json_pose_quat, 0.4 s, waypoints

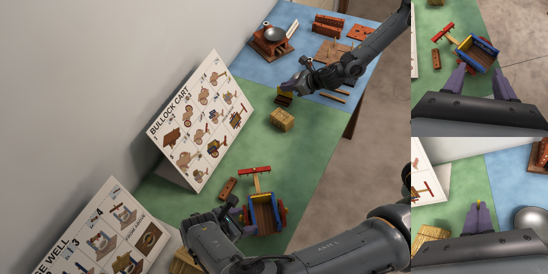R 566 -362 69, 82 0 -57, 0 -100 0, 5. L 417 248 177, -20 -67 -71, -91 39 -12, 54. Base. Camera 141 681 1234, 39 -48 -79, -85 -51 -12
{"right": {"position": [0.566, -0.362, 0.069], "rotation": [0.000, -0.887, 0.000, -0.461], "gripper": 0.005}, "left": {"position": [0.417, 0.248, 0.177], "rotation": [0.282, 0.492, -0.784, 0.251], "gripper": 0.054}, "base": [0.000, 0.000, 0.000]}

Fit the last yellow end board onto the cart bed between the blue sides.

{"right": {"position": [0.522, -0.231, 0.134], "rotation": [0.043, -0.882, -0.080, -0.462], "gripper": 0.000}}
